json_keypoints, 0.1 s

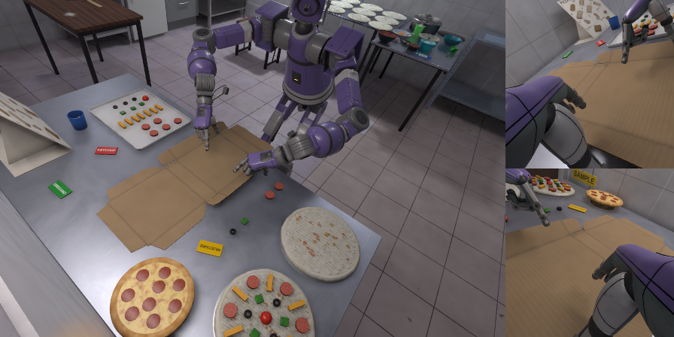R 610 -24 50, -10 30 -95, 92 39 3, 70, tips 15 -12 123, 15 101 125, 6 44 74, -10 40 66. L 635 198 54, 0 -24 -97, -71 68 -17, 72, tips 15 12 123, 15 -105 123, 6 -43 74, -10 -40 66. Base. Camera 1192 542 759, -59 -36 -72, -62 77 12
{"right": {"points": [621.9, -60.2, 163.8, 568.6, -41.6, 48.8, 651.4, -6.8, 51.1], "thumb": [15.2, -12.4, 122.8], "index": [15.0, 101.4, 125.1], "middle": [6.0, 43.6, 74.1], "ring": [-10.0, 40.2, 66.3]}, "left": {"points": [634.4, 227.6, 169.9, 601.9, 229.7, 45.7, 667.1, 167.2, 61.4], "thumb": [15.5, 12.2, 123.0], "index": [14.7, -105.5, 123.3], "middle": [6.1, -43.5, 74.1], "ring": [-10.0, -40.1, 66.0]}, "base": [0.0, 0.0, 0.000]}

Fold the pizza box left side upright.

{"right": {"points": [623.9, -38.1, 138.1, 568.9, -4.8, 27.2, 657.2, 13.2, 25.4], "thumb": [15.0, -12.4, 122.8], "index": [15.0, 105.6, 123.4], "middle": [5.8, 43.6, 74.1], "ring": [-9.9, 40.3, 66.2]}, "left": {"points": [640.8, 232.7, 170.4, 605.7, 224.2, 47.2, 680.5, 173.8, 63.4], "thumb": [15.6, 12.2, 123.1], "index": [14.7, -105.7, 123.3], "middle": [6.1, -43.5, 74.2], "ring": [-9.9, -40.0, 65.3]}, "base": [-0.1, 0.2, 0.000]}
